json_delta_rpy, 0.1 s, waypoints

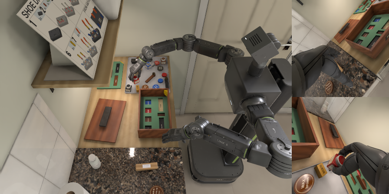R 691 -212 119, 11 8 -99, 80 58 14, 35, tips 13 16 105, 20 63 105, 5 63 105, -8 33 51, -18 33 45. L 468 284 191, 0 0 -100, -97 25 0, 81, tips 13 10 103, 18 -89 104, 3 -90 105, -11 -90 102, -24 -88 86. Base. Camera 576 732 1088, 3 -63 -78, -100 -1 -3

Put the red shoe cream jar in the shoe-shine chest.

{"right": {"position": {"x": -51.4, "y": 119.4, "z": 30.0}, "rotation": {"roll": 0.1, "pitch": -3.4, "yaw": 33.2}, "grip": 0.26, "thumb": {"thumb_x": 1.9, "thumb_y": 21.9, "thumb_z": -5.3}, "index": {"index_x": -1.1, "index_y": -11.1, "index_z": -1.8}, "middle": {"middle_x": -0.4, "middle_y": -10.0, "middle_z": -2.9}, "ring": {"ring_x": 0.0, "ring_y": 0.0, "ring_z": -2.0}, "little": {"little_x": 0.0, "little_y": 1.0, "little_z": -2.0}}, "left": {"position": {"x": 0.0, "y": -0.3, "z": -0.9}}, "base": {"forward": -0.1, "left": -0.3, "turn_left": 0.0}}
